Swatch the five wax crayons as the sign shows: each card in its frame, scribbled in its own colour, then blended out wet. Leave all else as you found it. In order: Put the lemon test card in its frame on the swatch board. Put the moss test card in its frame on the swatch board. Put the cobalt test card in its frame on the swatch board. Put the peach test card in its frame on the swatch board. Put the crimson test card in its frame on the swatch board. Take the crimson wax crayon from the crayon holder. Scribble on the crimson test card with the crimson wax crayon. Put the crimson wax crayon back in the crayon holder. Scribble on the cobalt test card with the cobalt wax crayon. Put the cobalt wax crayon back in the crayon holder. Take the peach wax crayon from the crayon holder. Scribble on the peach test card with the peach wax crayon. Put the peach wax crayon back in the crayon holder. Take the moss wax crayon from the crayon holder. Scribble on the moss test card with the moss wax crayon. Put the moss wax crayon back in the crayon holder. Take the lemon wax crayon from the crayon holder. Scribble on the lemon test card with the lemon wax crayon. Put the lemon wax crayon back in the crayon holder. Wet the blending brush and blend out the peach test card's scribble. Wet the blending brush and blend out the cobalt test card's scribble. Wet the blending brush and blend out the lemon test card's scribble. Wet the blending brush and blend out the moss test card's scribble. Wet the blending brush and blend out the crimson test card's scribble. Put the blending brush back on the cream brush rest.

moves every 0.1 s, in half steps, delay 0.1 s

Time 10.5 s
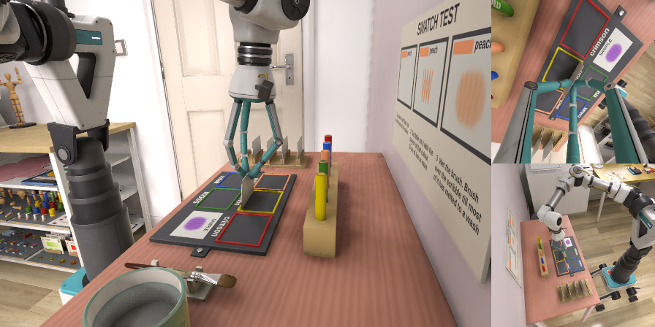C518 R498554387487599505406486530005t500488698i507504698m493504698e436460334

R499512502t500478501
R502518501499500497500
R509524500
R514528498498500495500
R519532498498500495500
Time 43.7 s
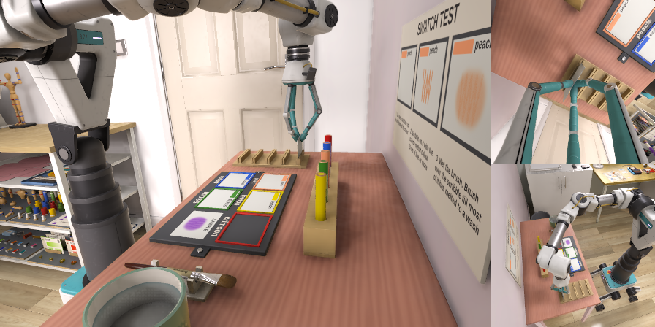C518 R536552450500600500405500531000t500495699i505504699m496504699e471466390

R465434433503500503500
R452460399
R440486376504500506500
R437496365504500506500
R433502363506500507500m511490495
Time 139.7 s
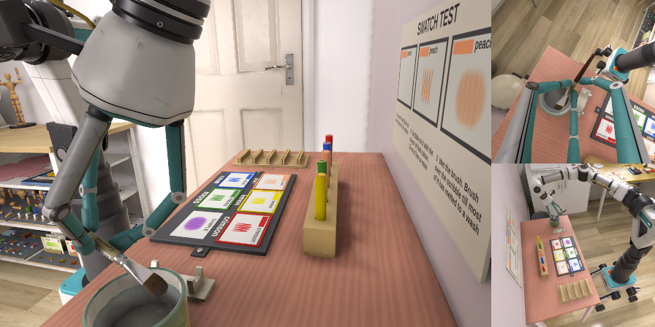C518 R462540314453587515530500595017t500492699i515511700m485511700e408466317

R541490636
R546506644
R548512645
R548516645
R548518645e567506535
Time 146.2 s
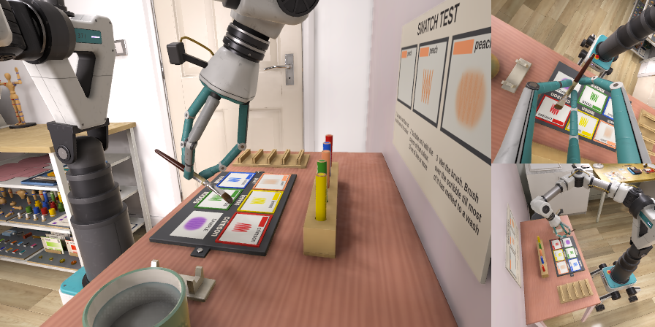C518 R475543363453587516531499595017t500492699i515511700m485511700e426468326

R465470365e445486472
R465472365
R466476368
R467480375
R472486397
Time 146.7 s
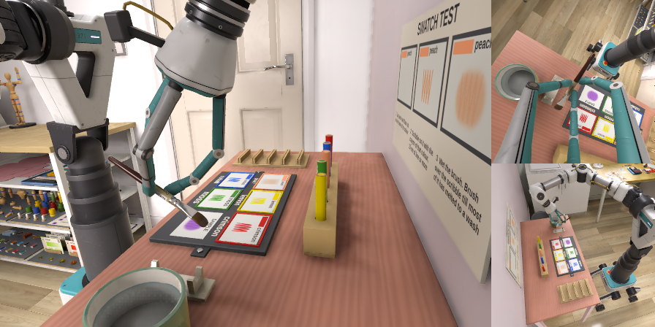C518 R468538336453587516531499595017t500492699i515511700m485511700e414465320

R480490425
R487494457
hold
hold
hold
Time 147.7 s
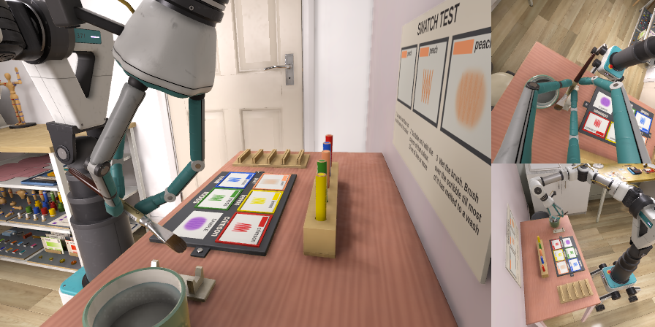C518 R465537323452587516531500595017t500492699i515511700m485511700e410465318

R474514422
R475532429
R481554450
R488566468498498499500
R496556498
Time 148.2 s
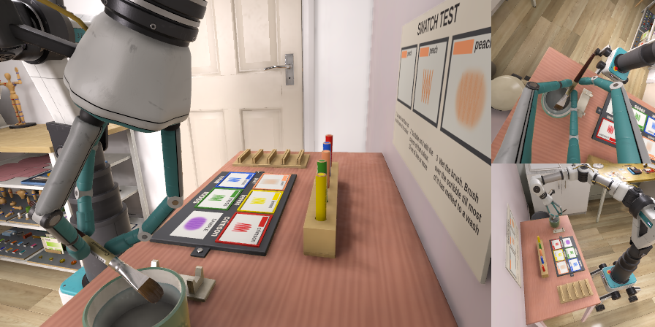C518 R461543310452586516531500595017t500492699i515511700m485511700e408467317

R502536519
R501516512
R495504491
R497498497
R500498513e510496502
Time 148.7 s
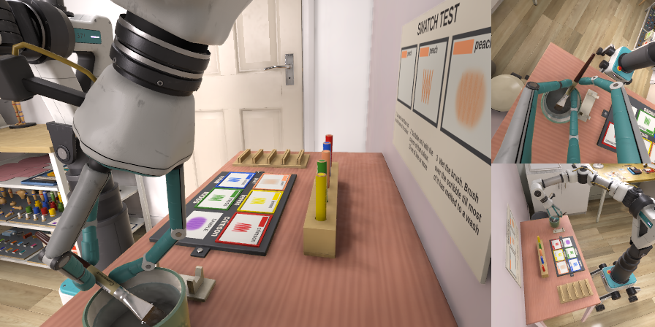C518 R461549310453587515531500595017t500492699i515511700m485511700e408470317

R500496509
R496496494
R497496497
R500498513
R501496512
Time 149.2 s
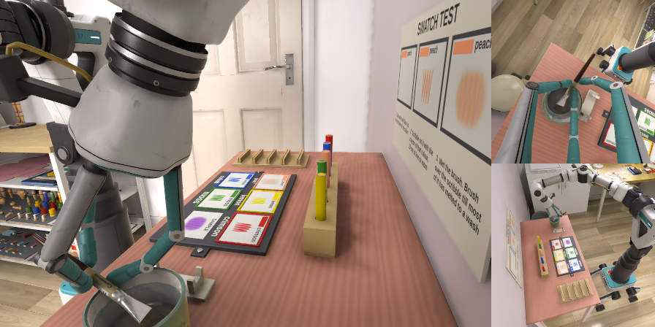C518 R461549310453587515531500595017t500492699i515511700m485511700e408469317

R497492497
R495476491
R497456501
R505432527
R513420554
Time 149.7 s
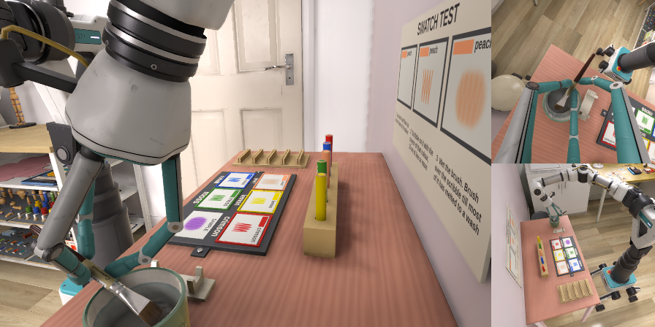C518 R461546310453587515531500595017t500492699i515511700m485511700e408469317

R523434590
R529462619
R531490640
R528506649e537502515
R520514652
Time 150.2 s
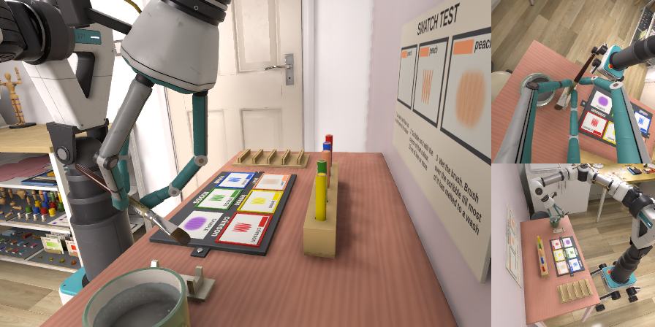C518 R466537329453587514530501595017t500492699i515511700m485511700e410465318

R517514655
R512516655
R512518655
R512518655
R513518653e563508536
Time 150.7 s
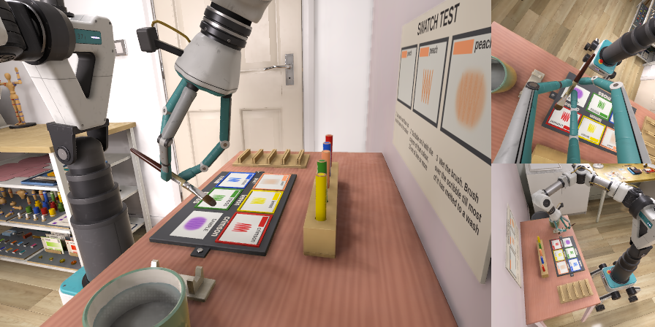C518 R470541359453587514530501595017t500492699i515511700m485511700e419466322

R513518653
R512518655
R512518655
R512518655
R513518653
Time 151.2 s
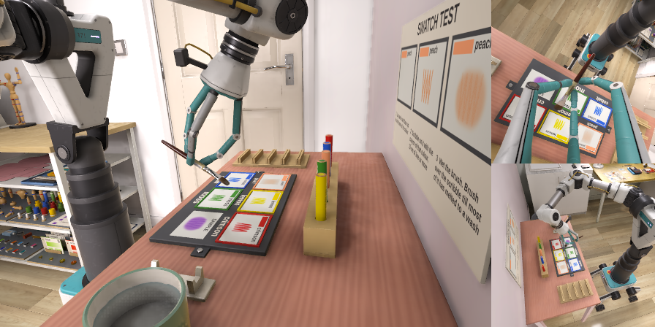C518 R474545389452587514530501595017t500492699i515511700m485511700e432467330

R514520652
R513526645
R512532631e569522571
R510540602e551522556
R507540567
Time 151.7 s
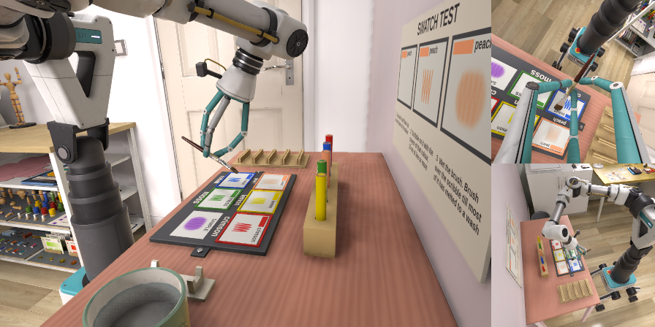C518 R477550417452587514530501595017t500492699i515511700m485511700e448471343

R506530536
R501516516
hold
hold
hold
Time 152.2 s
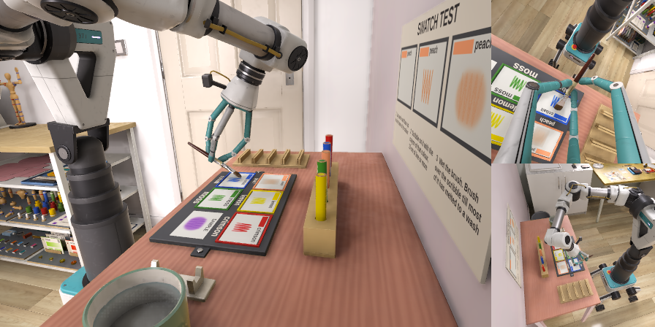C518 R478555423452587515531500595017t500492699i515511700m485511700e453474349

hold
hold
hold
R499508502
R494514504
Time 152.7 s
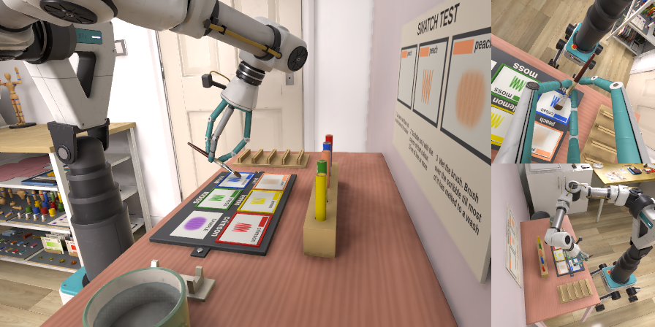C518 R478555423453587515531500595017t500492699i515511700m485511700e453474349

R463516514
R432508524
R433502522
R461498513
R520498496
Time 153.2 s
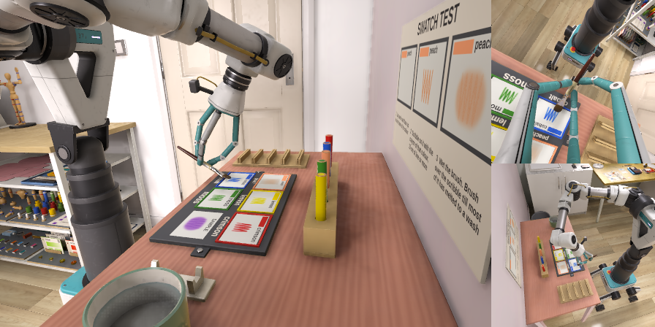C518 R470557426453587515531500595017t500492699i515511700m485511700e451475347

R560498484501500503500
R563498483
R535498492
R479498508
R437498522
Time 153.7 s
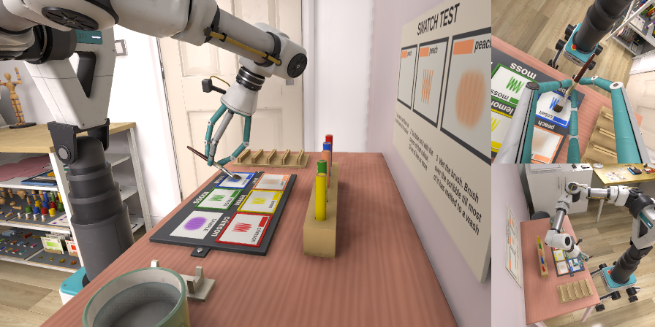C518 R477557424452586516531500595017t500492699i515511700m485511700e453475349

R435498521
R462498511
R515498483
R553498461500500500500
R556498460
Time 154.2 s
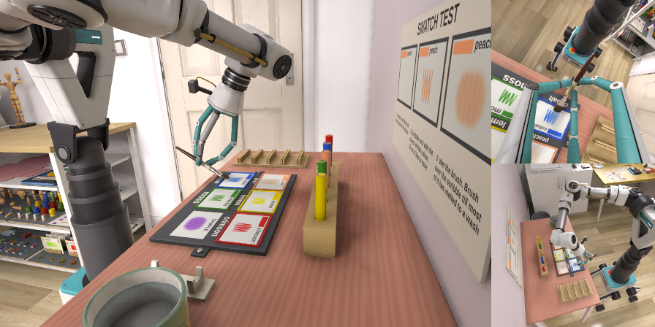C518 R471557425452586515531500595017t500492699i515511700m485511700e451475346

R531498477
R477498503
R436498519
R433498522
R461498513
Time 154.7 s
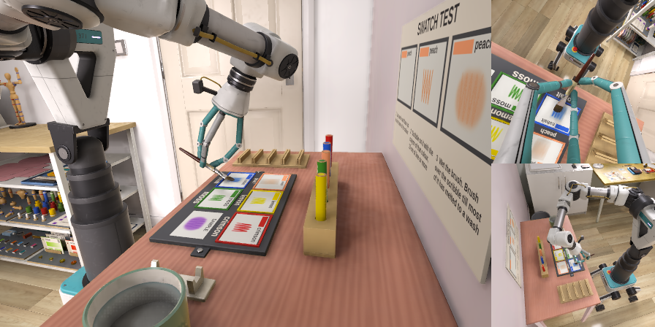C518 R471557422452586515531500595017t500492699i515511700m485511700e450475345

R520498496
R563498483
R565498484
R535498492
R478498510
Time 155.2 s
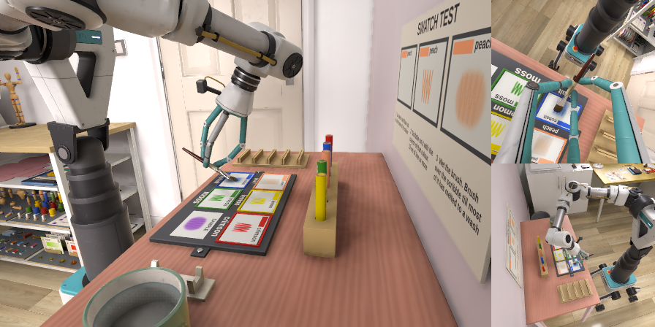C518 R476557420452586515531500595017t500492699i515511700m485511700e450476346

R434494518e481492478
R430482509
R448468483
R474464442
R489466405
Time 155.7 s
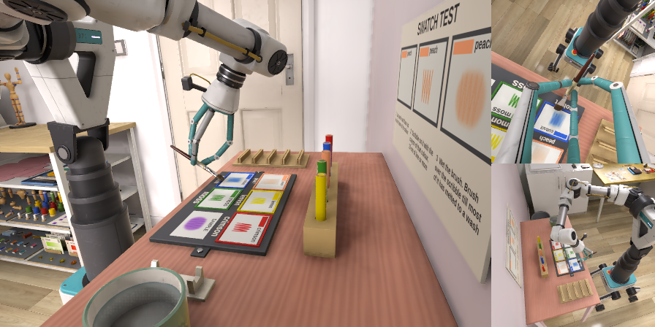C518 R467555420453587515531500595017t500492699i515511700m485511700e447474343

R495468377
R497468362
R498470356
R499470354
R499470354
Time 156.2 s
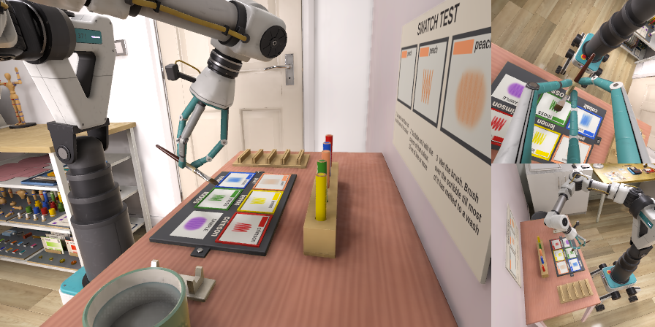C518 R466549396452587516531499595017t500492699i515511700m485511700e433470330

R498470356
R498470356e437484464
R498470356
R500468357
R498468356
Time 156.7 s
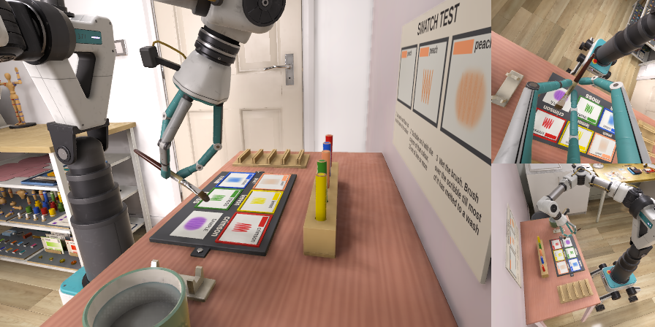C518 R466544366452586516531499595017t500492699i515511700m485511700e419468322

R499470354
R499470354
R498474356
R498480365e486494496
R496486388e494492499
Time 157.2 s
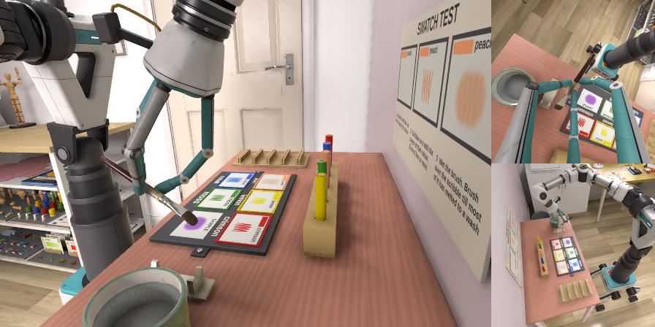C518 R465538337452586516531499595017t500492699i515511700m485511700e411466318

R498490418
R498492453
hold
hold
hold
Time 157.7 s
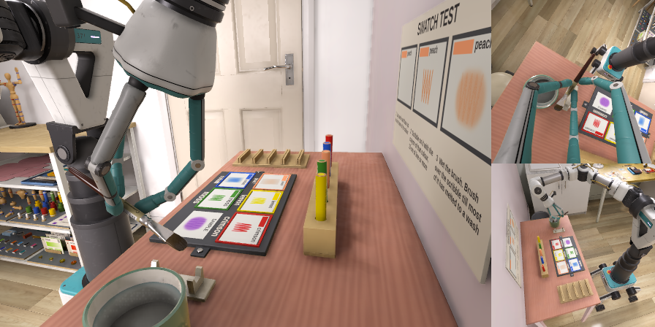C518 R465537323452586516531500595017t500492699i515511700m485511700e410465318

hold
hold
R489500471
R480502438
R474516422
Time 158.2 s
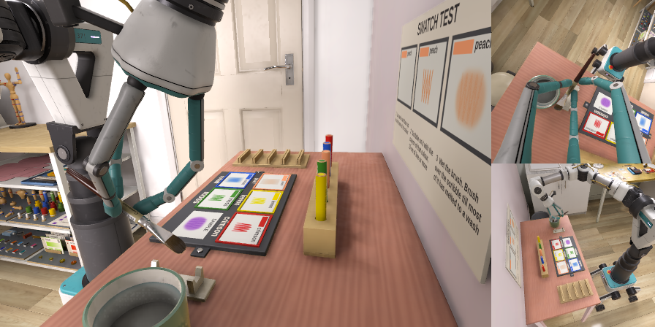C518 R464537321452586515531500595017t500492699i515511700m485511700e410465318

R475534429
R480554449
R487566470498500499500
R496556498
R502536519
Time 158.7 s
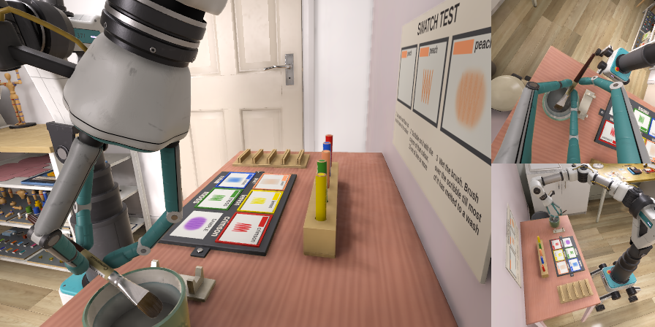C518 R460546310452586516531500595017t500492699i515511700m485511700e408468317

R501514512
R495502491
R497498497
R500498513
R500498509
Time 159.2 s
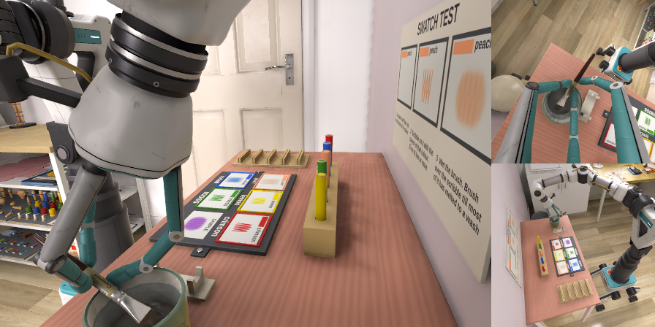C518 R460549310452587515531500595017t500492699i515511700m485511700e408470317

R494498493
R497498497
R500496513
R501496512
R497490497
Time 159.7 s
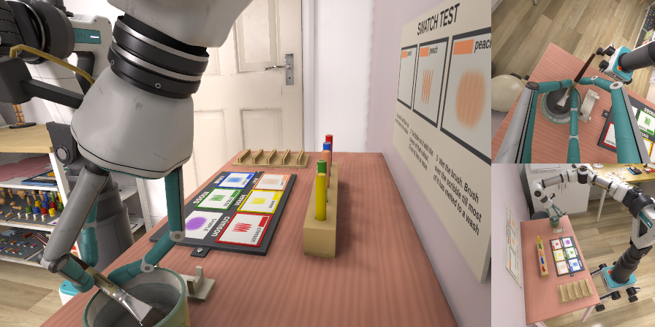C518 R461550311452587515531500595017t500492699i515511700m485511700e408470317

R495476491
R499456502
R505432527e503474503
R513420552e508468506
R522436585e520474509
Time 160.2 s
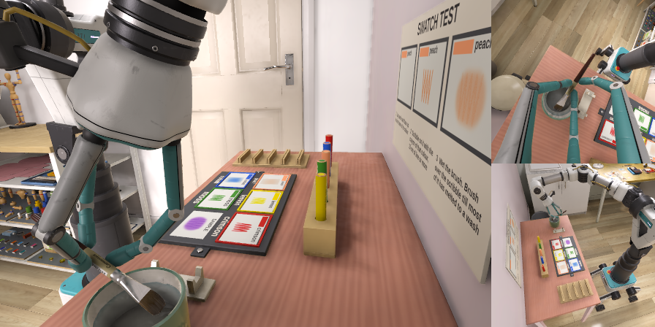C518 R461543312453587515531500595017t500492699i515511700m485511700e408468317

R532464612e529484513
R541492631e543500517
R546508640e552506522
R548518641
R549522642
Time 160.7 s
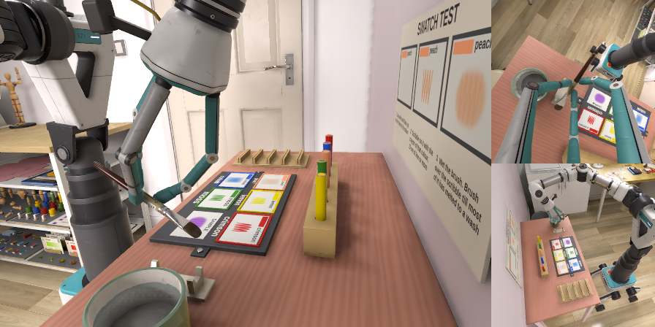C518 R469538334452587515531501595017t500492699i515511700m485511700e413465319

R550526640
R550526640
R550524640
R548526641
R549526642e578516556
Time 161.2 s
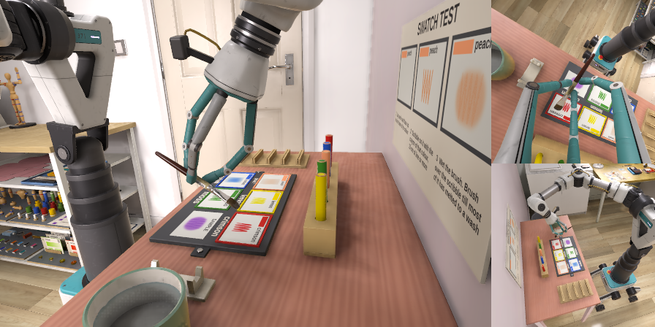C518 R480543360452587515531501595017t500492699i515511700m485511700e427467326

R548528639
R546532629
R541540618
R530544589
R518542561
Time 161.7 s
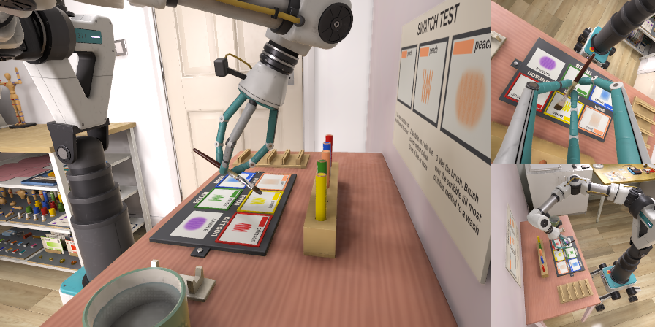C518 R489550386452587515531501595017t500492699i515511700m485511700e442471338

R507530532
hold
hold
hold
hold
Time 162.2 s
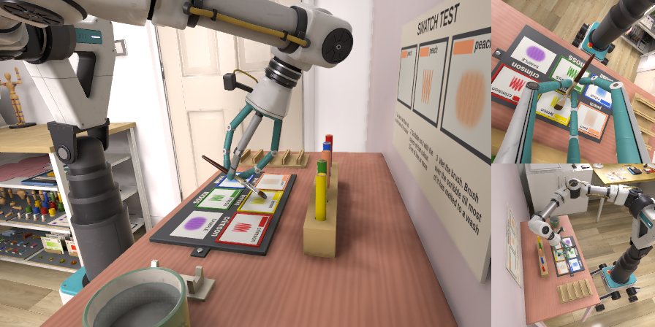C518 R491555391452587515531500595017t500492699i515511700m485511700e447474342

hold
R499506502
R494512504
R463514514
R432508524
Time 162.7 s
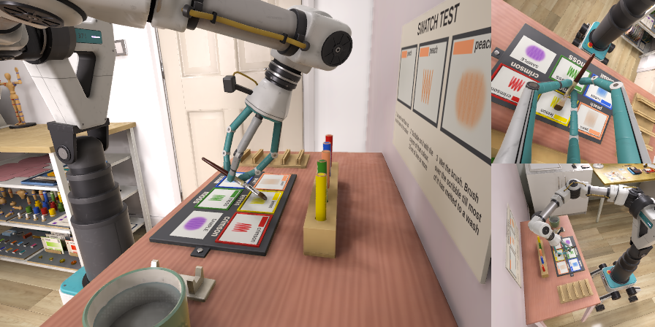C518 R491556391452587515531500595017t500492699i515511700m485511700e447475342

R433502522
R461498513
R520498496
R562498485
R565498484
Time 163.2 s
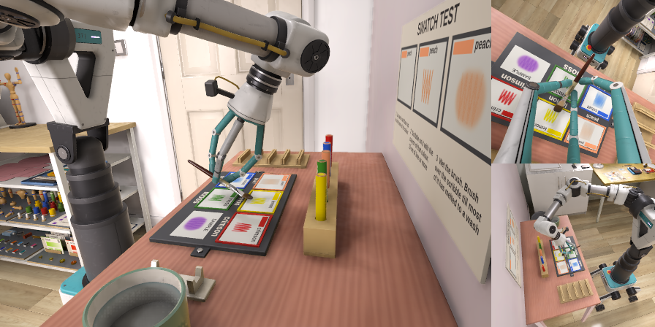C518 R484558393453587515531500595017t500492699i515512700m485511700e443475338

R535498492
R479498508
R435496521
R434496520
R460496510
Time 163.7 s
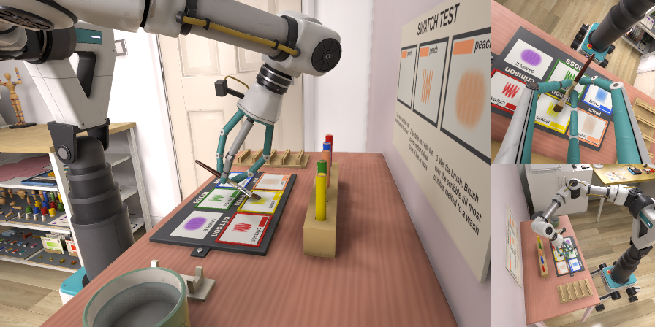C518 R485558393452587515531500595017t500492699i515512700m485511700e445476340

R514498484e505498504
R555498462e521500521
R558498461
R531498477
R477496503
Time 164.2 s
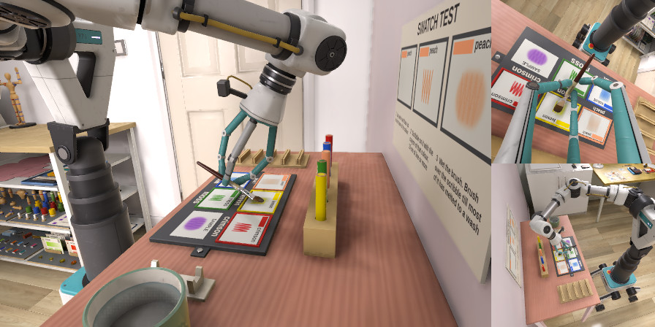C518 R489558389452587515531500595017t500492699i515511700m485511700e445475339

R435496521
R433496522
R461498513
R520498496
R562498485
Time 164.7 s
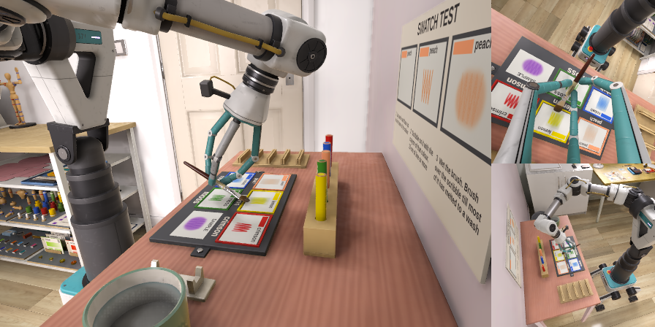C518 R481557391453587515531500595017t500492699i515512700m485511700e441475336

R563498483
R535498492
R479498508
R436494519
R430482509
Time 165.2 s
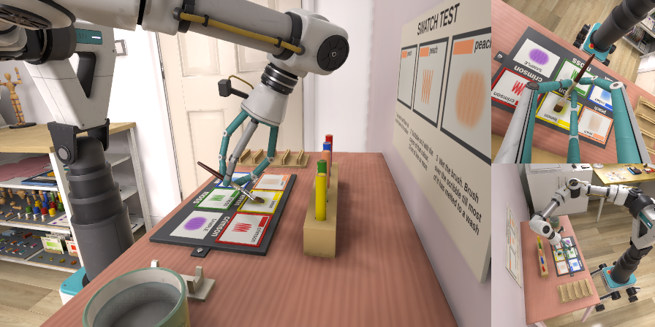C518 R488558389452587515531500595017t500492699i515512700m485511700e445475339

R446468484
R465460447
R473458415
R473458391e439478455
R472458379e437478456
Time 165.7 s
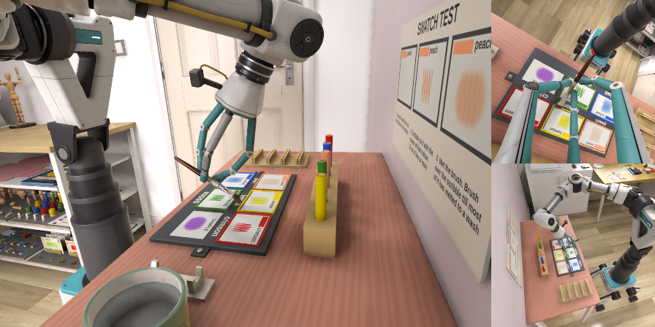C518 R478552381453587515531500595017t500492699i515512700m485511700e435472331

R470458374e435478459
R471456372e440482463
R471456372e440482468
R471458372
R471458372
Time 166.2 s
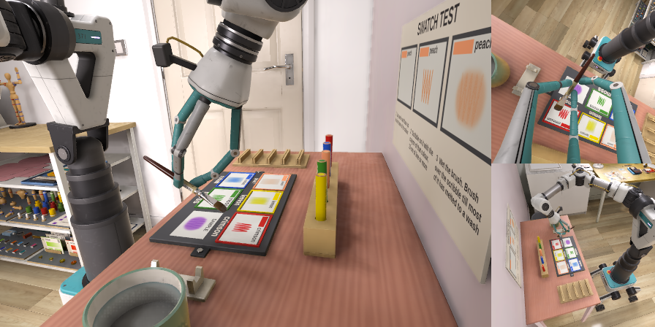C518 R473544356453587516531500595017t500492699i515512700m485511700e422468323

R471462372
R470468374
R472476379
R477482401
R482490428
